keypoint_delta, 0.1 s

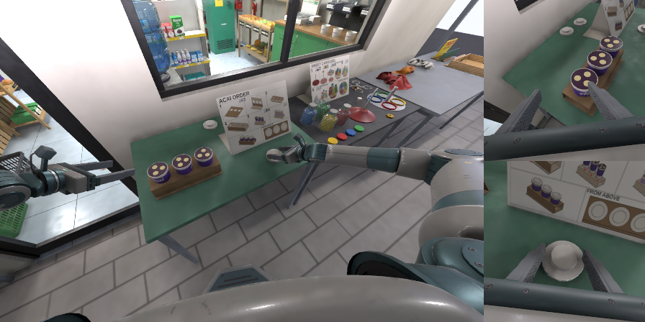R 182 640 587, -48 64 60, 78 0 63, 78. L -450 474 357, 28 64 72, 93 0 -36, 97. Base. Head -10 50. Camera 671, 0 77 64, 100 0 0

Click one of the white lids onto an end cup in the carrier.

R500500500525499520475500479 L500500500 B500500500 E501500
